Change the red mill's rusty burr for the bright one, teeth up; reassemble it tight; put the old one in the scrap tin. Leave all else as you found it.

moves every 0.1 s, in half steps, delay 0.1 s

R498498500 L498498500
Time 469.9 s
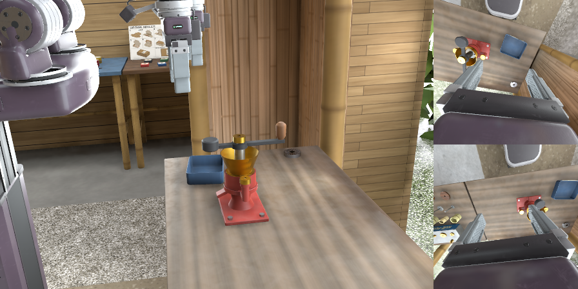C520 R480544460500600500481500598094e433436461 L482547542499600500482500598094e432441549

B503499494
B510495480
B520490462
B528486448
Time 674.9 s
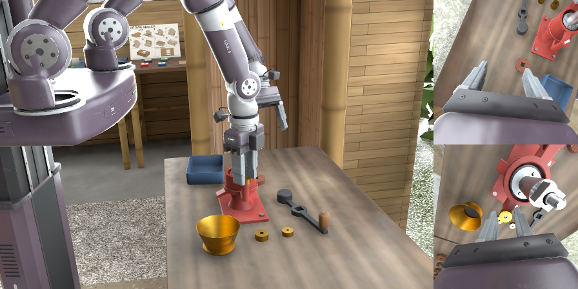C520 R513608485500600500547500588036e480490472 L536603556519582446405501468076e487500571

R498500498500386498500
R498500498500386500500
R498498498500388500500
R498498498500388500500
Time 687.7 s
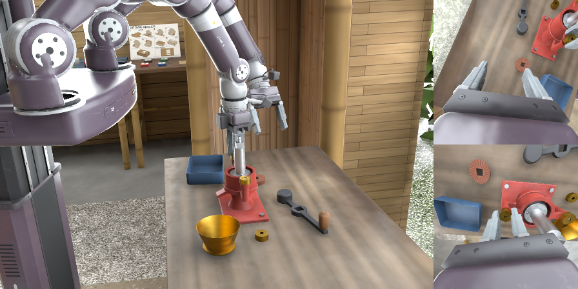C520 R508607519500600500539500408026e473496492 L536603556519582446405501468076e487500571

R498504498
hold
hold
R498504498500550500500
R498504498500600500500
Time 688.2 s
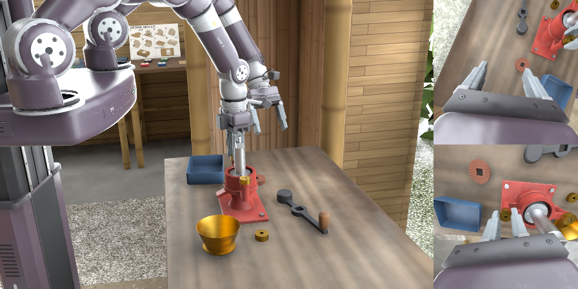C520 R508607519500600500539500408026e473496492 L536603556519582446405501468076e487500571

R498506498500620500500
R498504498500622500500
R498506498500624500500
R498506498500624500500
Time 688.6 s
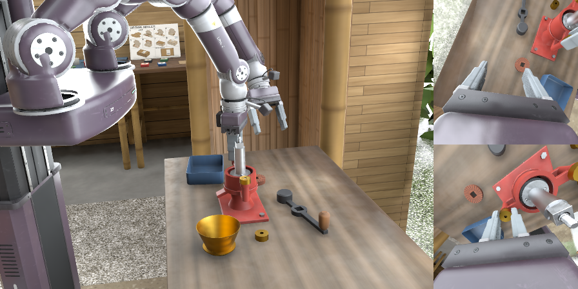C520 R508607519500600500463500407026e474496492 L536603556519582446405501468076e487500571

R498506498500624500500
R498506498500622500500
R498506498498622500500
R498506498498622502500
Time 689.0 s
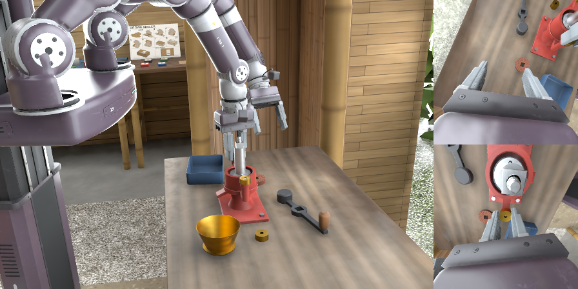C520 R508607519500600500402500482026e473496492 L536603556519582446405501468076e487500571

R498506498500624500500
R498504498500624500500
R498504498500624500500
R498504498500624500500
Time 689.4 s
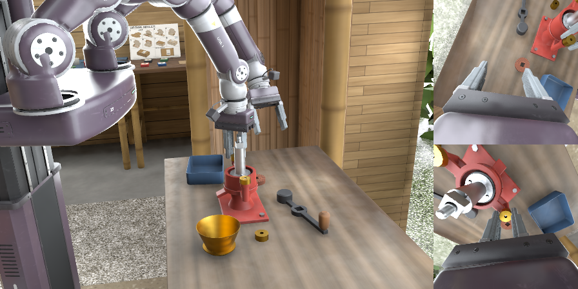C520 R508607519500600500424500565026e473496492 L536603556519582446405501468076e487500571

R498506498500624500500
R498506498500624500500
R498504498500624500500
R498504498500622500500
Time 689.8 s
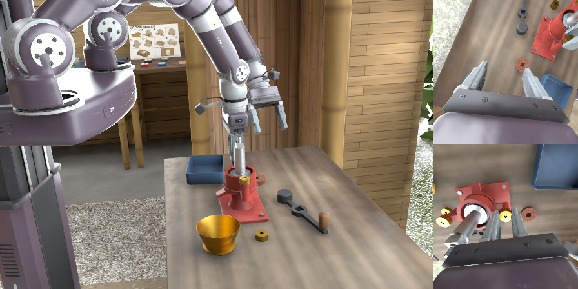C520 R508607519500600500503500600026e474496492 L536603556519582446405501468076e487500571

R498504498500622500500
R498504498500624500500
R498506498500624500500
R498506498500624500500
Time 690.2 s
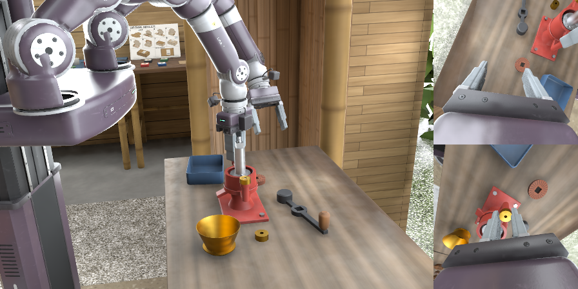C520 R508607519500600500572500569026e474496492 L536603556519582446405501468076e487500571

R498506498500624500500
R498506498500624502500
R498506498500622502500
R498504498500614500500
